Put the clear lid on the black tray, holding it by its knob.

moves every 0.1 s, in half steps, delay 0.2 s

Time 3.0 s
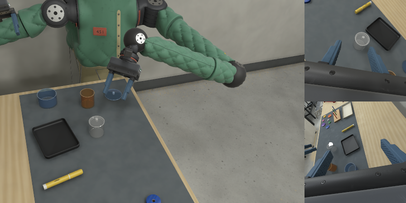C540 R389633472539549422408517465110e285698536 L483670452474564427406500534051e611682528

L470528471
L484522479
L495512491
L499504498
R502496503
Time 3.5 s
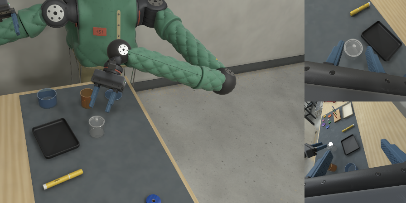C540 R389633473539549422408517465110e285697536 L473677444477563426405500530050e599686519

hold
hold
hold
L502496503
L503494505
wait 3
L498508492500500500492
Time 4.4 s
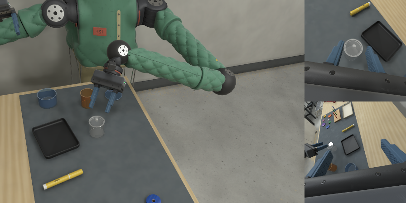C540 R389633473539549422408517465110e285697536 L474677444477563426405500530050e599687519

L493518481500500500483
L493526476e487512494
L493524481500500500482
L497516488
L499512494
L499506498
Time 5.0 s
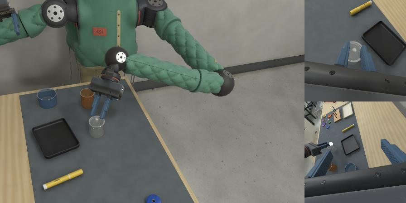C540 R389633473539549422408518465110e285697536 L472682439477563426405500530024e597689518

hold
hold
L502496503500500500476
hold
hold
L501496502
